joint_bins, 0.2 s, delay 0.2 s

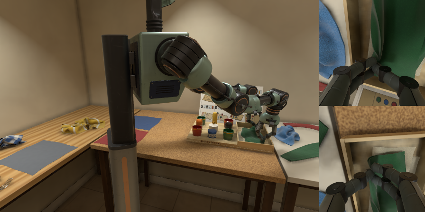R joints 49 -16 41 0 -91 -132, 629 -43 60, -3 17 -99, -80 58 13, 0, tips 0 -5 144, 12 7 145, -12 5 146. L joints 54 -11 32 -6 -67 -27, 731 111 60, 33 -7 -94, -76 58 -30, 0, tips 0 9 146, 12 -1 147, -12 -2 146. Torso joints 745. Base. Camera -147 -764 510, 26 93 -28, 96 -28 -2

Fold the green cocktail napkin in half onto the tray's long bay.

130 128 125 129 129 128 52 128 113 130 128 141 130 128 142 130 129 128 128 128 128 128 45 128 143 130 128 113 129 128 115 129 128 128 128 128
